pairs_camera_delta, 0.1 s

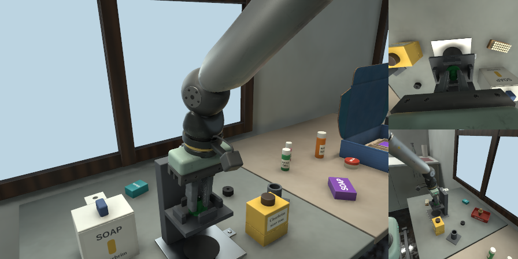R 8 141 516, -5 90 43, -84 20 -51, 19. Camera 413, -4 -95 -31

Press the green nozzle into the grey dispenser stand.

position x=+1 y=+13 z=+4 rotation rx=-0.2 ry=+0.1 rz=-0.2 grip=-8
